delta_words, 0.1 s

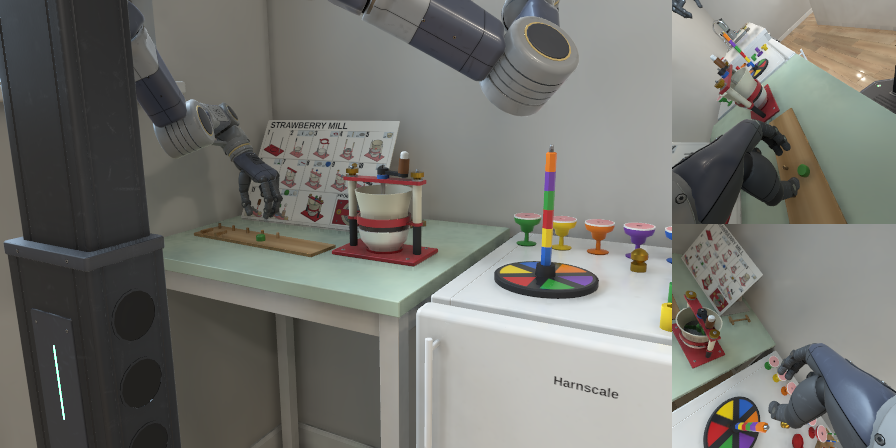R 326 14 1106, 0 100 0, 13 0 99, 40, tips 15 19 124, 24 75 125, 7 74 125, -10 40 66, -21 39 59. L -189 290 1398, 0 100 0, -84 0 55, 41, tips 15 -19 124, 24 -75 126, 6 -75 125, -10 -40 66, -21 -39 59. Base. Camera 1218, -1 23 97, 100 3 0

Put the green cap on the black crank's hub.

R right 0 open 1t500500500i500500500m500500500r500500500l500500500 L down 22 away 1 tipaway 0 close 1t500500500i500500500m500500500r500500500l500500500
